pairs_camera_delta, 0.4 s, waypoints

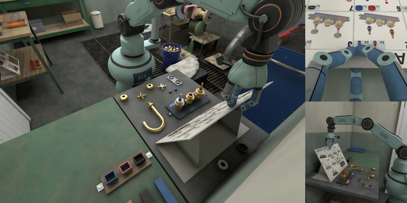R 262 6 470, 4 73 68, 100 -8 3, 5, tips 0 -7 146, 8 2 148, -14 8 147. Base. Camera 600, 0 -69 -72

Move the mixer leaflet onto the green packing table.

position x=-5 y=-7 z=+1 rotation rx=+0.8 ry=-0.6 rz=-0.1 grip=-5 thumb thumb_x=+0 thumb_y=+13 thumb_z=-8 index index_x=-21 index_y=-10 index_z=-14 middle middle_x=+19 middle_y=-11 middle_z=-11 | base forward=+0 left=+0 turn_left=+0.0
